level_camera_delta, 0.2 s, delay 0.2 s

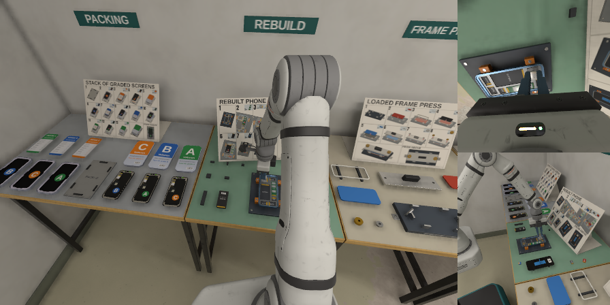R 149 680 580, 9 99 6, 21 -8 97, 12. Base. Camera 739, 0 69 73, 100 0 0

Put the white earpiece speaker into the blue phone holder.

R541505502503494502497 B500500500
